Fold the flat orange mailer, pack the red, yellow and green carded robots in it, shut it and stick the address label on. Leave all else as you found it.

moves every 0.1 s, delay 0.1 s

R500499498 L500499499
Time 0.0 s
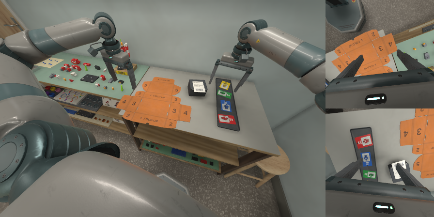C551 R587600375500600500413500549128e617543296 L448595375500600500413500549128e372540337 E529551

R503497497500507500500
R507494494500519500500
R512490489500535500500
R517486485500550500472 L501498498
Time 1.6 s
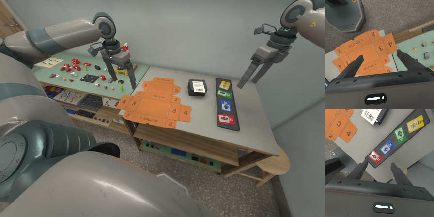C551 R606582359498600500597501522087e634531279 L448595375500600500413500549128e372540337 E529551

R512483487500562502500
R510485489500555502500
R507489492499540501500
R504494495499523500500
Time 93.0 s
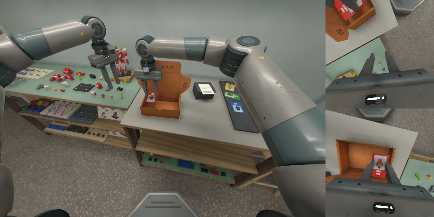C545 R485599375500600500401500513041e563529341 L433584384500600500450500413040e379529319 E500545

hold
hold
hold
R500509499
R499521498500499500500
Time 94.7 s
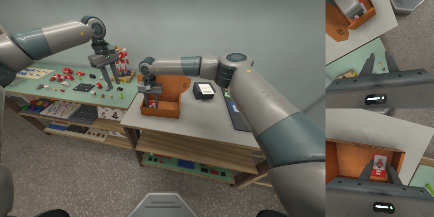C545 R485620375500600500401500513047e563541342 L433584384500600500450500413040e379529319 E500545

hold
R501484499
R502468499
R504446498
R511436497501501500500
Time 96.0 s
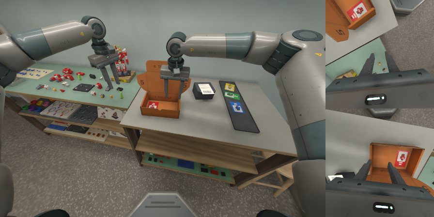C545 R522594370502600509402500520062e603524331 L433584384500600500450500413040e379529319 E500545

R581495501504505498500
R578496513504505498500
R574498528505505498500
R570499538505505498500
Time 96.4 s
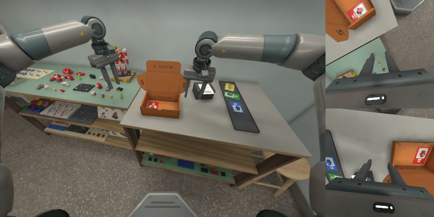C545 R548592372503599514403500526062e622526320 L433584384500600500450500413040e379529319 E500545

R568500544505505498500e523507484
R567499546505505497500
R567498547505506497500
R567498547506505497500
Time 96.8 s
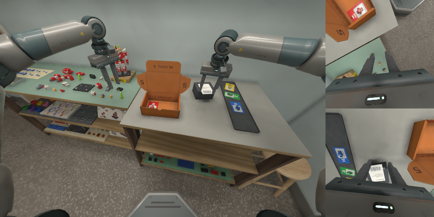C545 R571592386506598519405500531062e630528315 L433584384500600500450500413040e379529319 E500545

R568499547506505498500
R567501547506505498500
R566505547506505498500
R565510547506505497500
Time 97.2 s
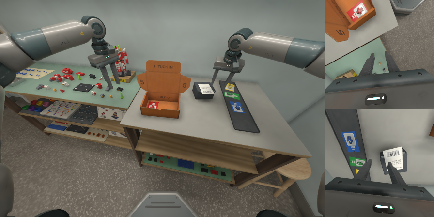C545 R593593402509597524407500537062e632531314 L433584384500600500450500413040e378529319 E500545

R564517546506505497500
R563522546506505497500
R563525546506505497500
R561525545506505497500
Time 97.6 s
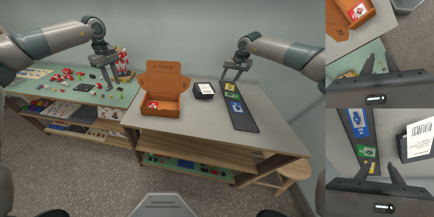C545 R612598416512595528409500541062e631535316 L433584384500600500450500413040e378529319 E500545

R555523540505505497500
R545519533505504497500
R529512521
R514505511
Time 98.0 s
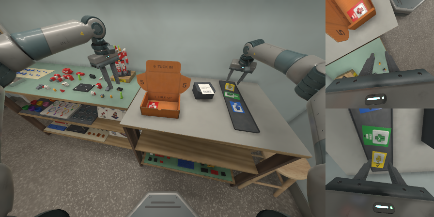C545 R631606429516594531411500546062e623542322 L433584384500600500450500413040e378529319 E500545

hold
hold
hold
hold
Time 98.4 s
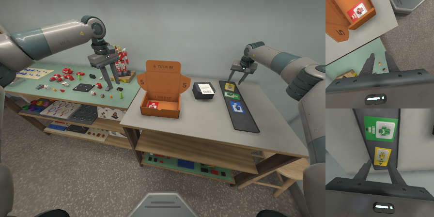C545 R635607432518593533412500547062e621544324 L433584384500600500450500413040e378529319 E500545

hold
hold
R497498498
hold
hold
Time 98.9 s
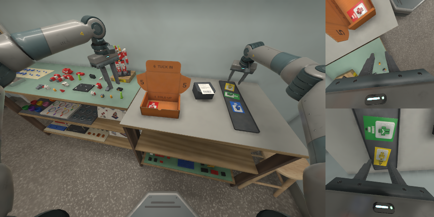C545 R635608432518593533412500547062e621544324 L433584384500600500450500413040e378529319 E500545

hold
R496508500
R494518501
R494525501500499500500
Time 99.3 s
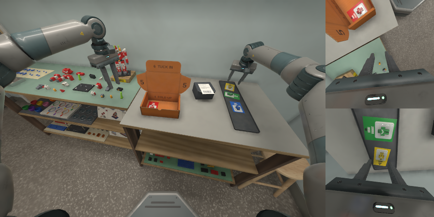C545 R634609433518593533412500547062e621545325 L433584384500600500450500413040e378529319 E500545

R497524500
R499519499
R499512498
R499506498
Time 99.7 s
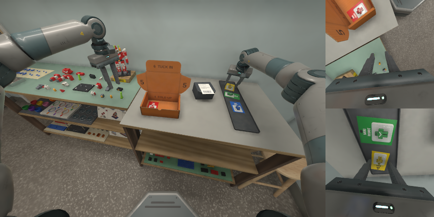C545 R633617433517593533411500546062e620548325 L433584384500600500450500413040e378529319 E500545

hold
hold
R500499499500500500497
hold
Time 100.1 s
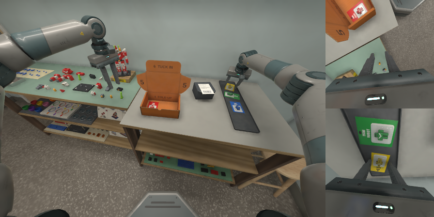C545 R633618433518593533411500546062e620549325 L433584384500600500450500413040e378529319 E500545

R499499498500500500497
hold
R499498498500500500497
R500498499
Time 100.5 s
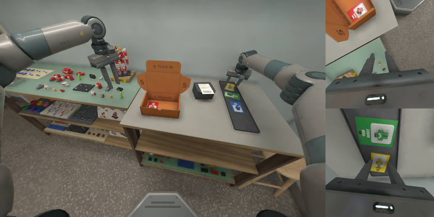C545 R633618433517593533411500546053e620549325 L433584384500600500450500413040e378529319 E500545

R500498499500500500497
hold
R499499498500500500497
hold
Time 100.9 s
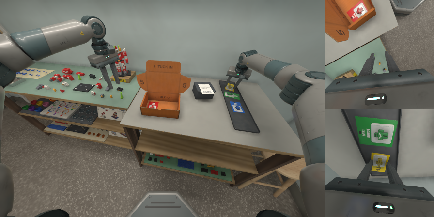C545 R633618433517593533411500546047e620549325 L433584384500600500450500413040e378529319 E500545

R500499498500500500497
hold
R500498499501500500497
R499498499
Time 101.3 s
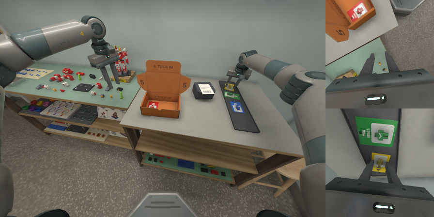C545 R633618433517593533411500546042e620549325 L433584384500600500450500413040e378529319 E500545

R499498499500500500497
hold
hold
hold
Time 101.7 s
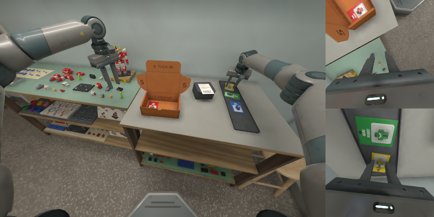C545 R633618433517593533411500546041e620549325 L433584384500600500450500413040e378529319 E500545

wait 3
R500499498
hold
hold
R500484498
R498470496
R488457486501499500500e514474490
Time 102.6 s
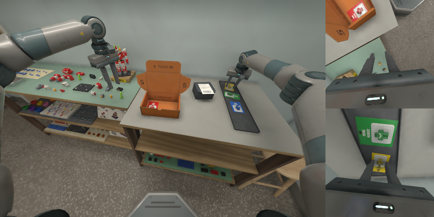C545 R633617433517593533411500546041e620549325 L433584384500600500450500413040e378529319 E500545

R477455474500498500500
R465458461500497500500
R456465452500496500500
R449471446500495500500
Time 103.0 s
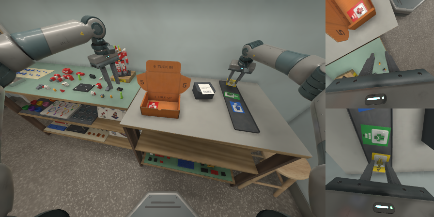C545 R625602425517592534410500544041e631537316 L433584384500600500450500413040e378529319 E500545

R446474443499494500500
R444479441499494501500
R444483441499495501500
R443490440499495501500
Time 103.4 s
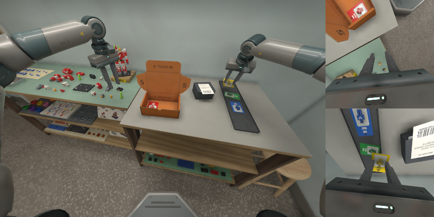C545 R608594407515592536408500539041e639532307 L433584384500600500450500413040e378529319 E500545

R443495440499495501500e507492490
R443498439499494500500e503492494
R442499439498494500500e500492498
R442500439498494501500e495492503
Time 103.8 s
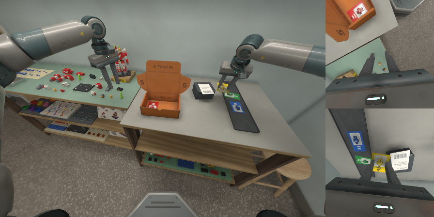C545 R589592388513592537406500533041e642530304 L433584384500600500450500413040e379529319 E500545

R442500439498495501500
R441500441499495501500
R439500445499494500500
R433502461499494500500
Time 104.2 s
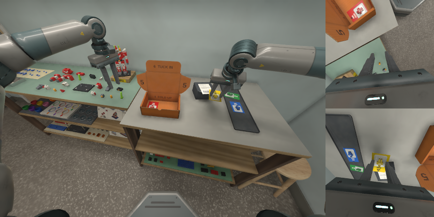C545 R571592369511592537404500527041e638527306 L433584384500600500450500413040e379529319 E500545

R427504481499494500500e453490542
R422507500499494501500e440492548
R421508512499494501500e433495548
R421508518499494501500e430500545
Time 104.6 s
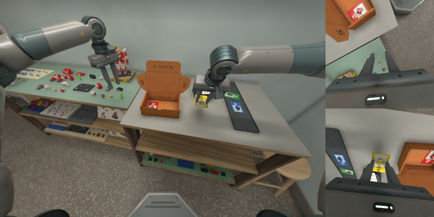C545 R547594363508593537402500521041e621523321 L433584384500600500450500413040e379529320 E500545

R422507520500494500500e431501540
R428506519500495500500
R437505517501496501500
R456504511501497501500
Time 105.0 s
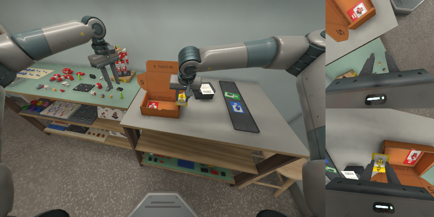C545 R525596369507593537401501516041e604523330 L433584384500600500450500413040e379529319 E500545

R476502506
hold
hold
hold
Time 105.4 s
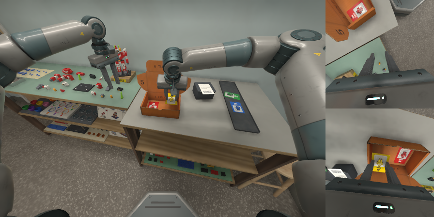C545 R514597372506593537401501513041e594524335 L433584384500600500450500413040e379529319 E500545

hold
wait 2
R502499500
hold
R502500500
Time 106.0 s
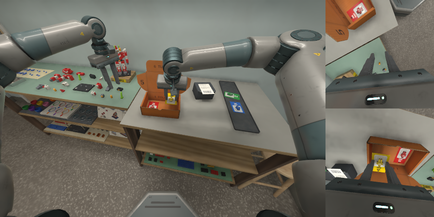C545 R514597372505593537401500513041e594524335 L433584384500600500450500413040e379529319 E500545

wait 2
R501499499
hold
R501502499
R500511499
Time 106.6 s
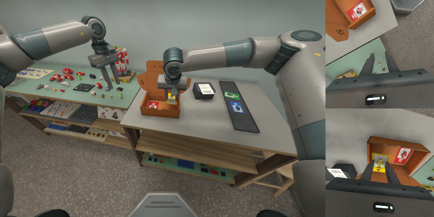C545 R514598372505593537401500513041e594524335 L433584384500600500450500413040e379529319 E500545

R500524499
R500537499
R500543499
R500540499
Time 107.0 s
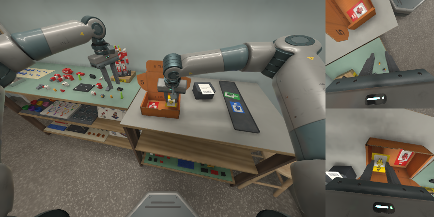C545 R514606372505593537401500513041e593531336 L433584384500600500450500413040e379529319 E500545

R500533499
R501523499
R501514499
R501507499
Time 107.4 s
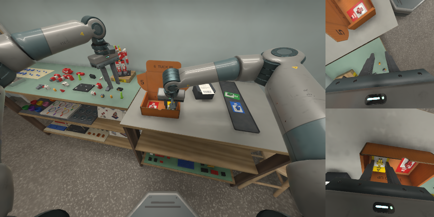C545 R514616372505593537401500513041e593536337 L433584384500600500450500413040e379529319 E500545

R500503499500500500506
hold
R499500499
R500500499
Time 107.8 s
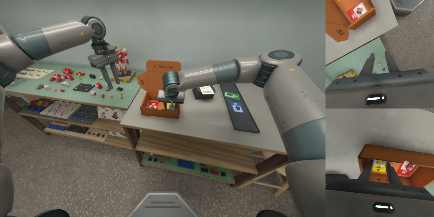C545 R513618372505593537401500513047e592538337 L433584384500600500450500413040e379529319 E500545

hold
hold
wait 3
R500485499
R501469499
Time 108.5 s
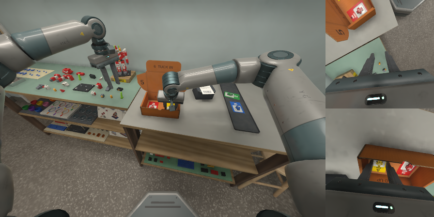C545 R513619372505593537401500513047e592537337 L433584384500600500450500413040e379529319 E500545

R504448499500501500500e504466493
R510438498500504500500
R528440495498512501500
R548452493496521502500
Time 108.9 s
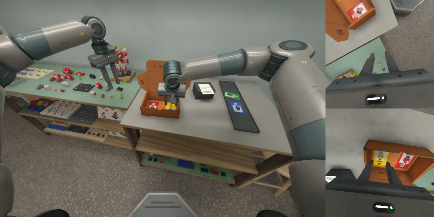C545 R515602372506593537401500515047e595525334 L433584384500600500450500413040e379529319 E500545

R566467495494529502500
R574478499494532503515
R575486509494534504500
R574491518495534504500e539503480
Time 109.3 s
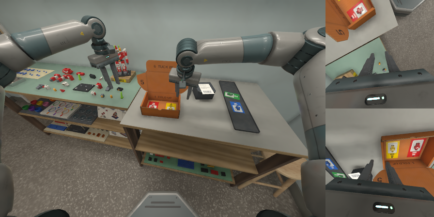C545 R535591371513595528411499545062e610522327 L433584384500600500450500413040e379529319 E500545

R573495526495534505500e533505482
R572496529495533505500
R571497531496533505500
R571497531496533505500
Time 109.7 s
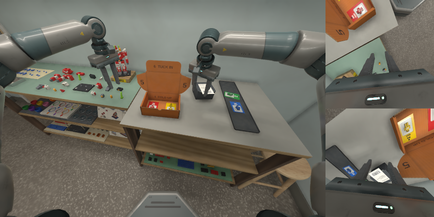C545 R559590380516597516435498576062e621524321 L433584384500600500450500413040e379529319 E500545

R571498531497533505500
R571498530497533505500
R569504530498532505500
R568512529498532506500
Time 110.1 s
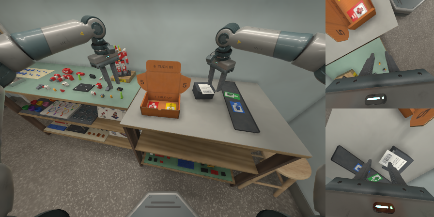C545 R582589390514599506468499595062e625527319 L433584384500600500450500413040e379529319 E500545

R566523529500533506500
R564530529501533506500
R562535528501533506500e494522509
R560535527502532506500
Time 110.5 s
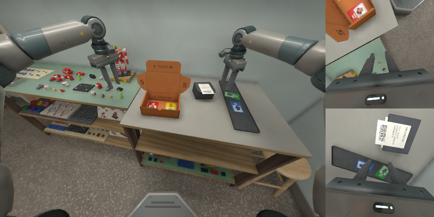C545 R604597400507600500505500600062e626534319 L433584384500600500450500413040e378529319 E500545

R554532524502529505500
R545527520502524504500
R529517513502516502500
R514508507
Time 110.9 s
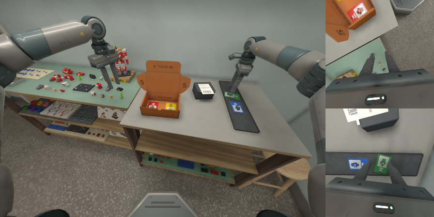C545 R620606407500600499534501594062e623539322 L433584384500600500450500413040e378529319 E500545

hold
hold
hold
hold
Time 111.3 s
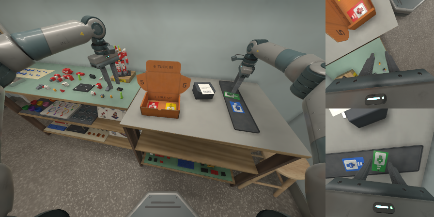C545 R624609409500600500541500591062e622541323 L433584384500600500450500413040e378529319 E500545

hold
hold
R498498499
R497498499
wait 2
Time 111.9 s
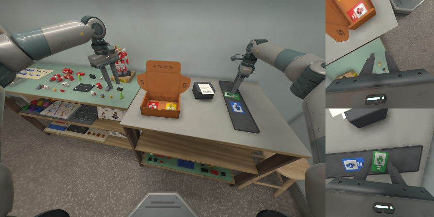C545 R624609410500600500541500591062e622541324 L433584384500600500450500413040e378529319 E500545

hold
hold
R499509500
R498518501
R498525500
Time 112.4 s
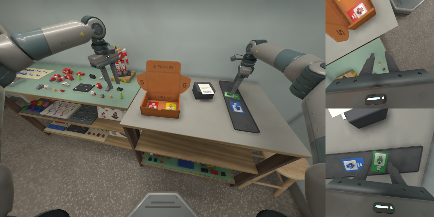C545 R623611410500600500541500591062e621542324 L433584384500600500450500413040e378529319 E500545

R498524500
R499519498
R499512499500500500500
R499507498
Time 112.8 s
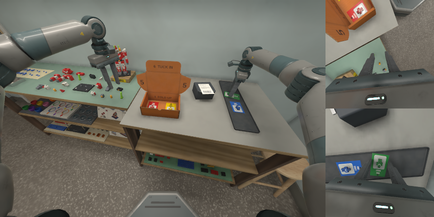C545 R623618410500600500541500591062e621545324 L433584384500600500450500413040e378529319 E500545

hold
hold
R500498499500500500497
hold
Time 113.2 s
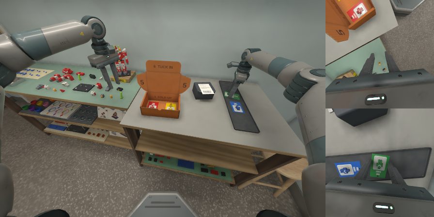C545 R623619410500600500541500591059e621546324 L433584384500600500450500413040e378529319 E500545

R500498499500500500497
hold
R499499498500500500497
hold
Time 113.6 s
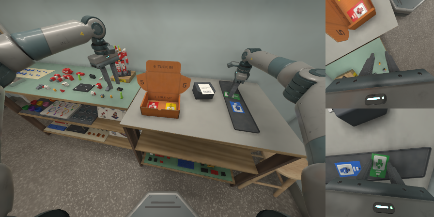C545 R623619410500600500541500591053e621546325 L433584384500600500450500413040e378529319 E500545

R499499498500500500497
hold
R500499499500500500497
hold
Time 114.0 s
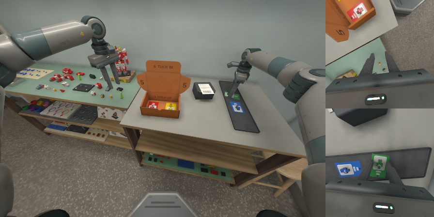C545 R623619410500600500541500591047e621546325 L433584384500600500450500413040e378529319 E500545

R499498499500500500497
R499498498
R499498498501500500497
hold
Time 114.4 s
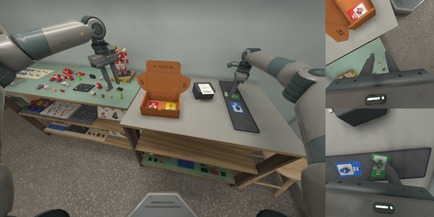C545 R623619410500600500541500591042e621546325 L433584384500600500450500413040e378529319 E500545

R500499498500500500497
hold
hold
R499499499
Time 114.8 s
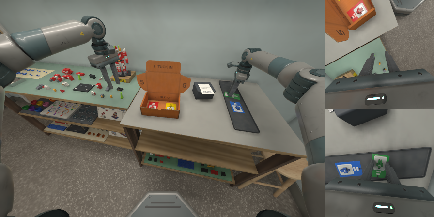C545 R623619410500600500541500591041e621546325 L433584384500600500450500413040e378529319 E500545

hold
hold
R499484498
R496469497501498500500
R484454489501492500500
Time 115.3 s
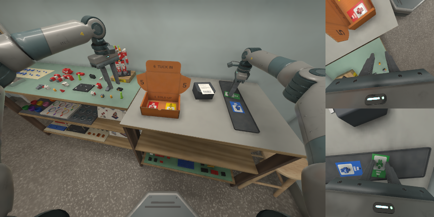C545 R623616410500600500540500592041e621545324 L433584384500600500450500413040e378529319 E500545

R468450478500485500500
R452454468500478500500
R442460462500473500500
R436467458499470500500
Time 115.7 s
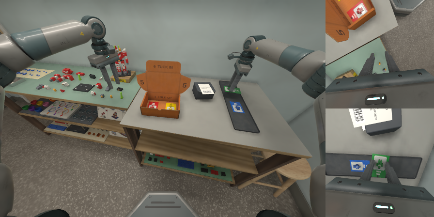C545 R610601402500600501520499598041e628536318 L433584384500600500450500413040e378529319 E500545

R434471456499469500500e508483490
R431479455499469500500e504486493
R430486455499469501500
R429493454499469501500
